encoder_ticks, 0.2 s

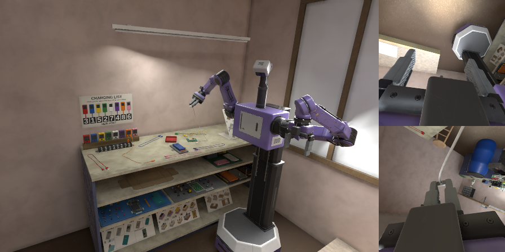R joints 151 -7 -91 130 -150 133 145, 302 -474 370, 83 29 -47, -52 71 -47, 15. L joints 70 105 144 116 37 165 124, 308 463 349, 0 0 -100, 0 -100 0, 94. Torso joints 754. Base. Camera 1257 1025 753, -51 -81 -30, -85 52 4
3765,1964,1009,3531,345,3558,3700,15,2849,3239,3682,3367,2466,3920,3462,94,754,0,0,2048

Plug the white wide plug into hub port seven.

3800,1916,1051,3461,386,3588,3677,0,2849,3238,3682,3367,2466,3920,3462,94,754,0,0,2048
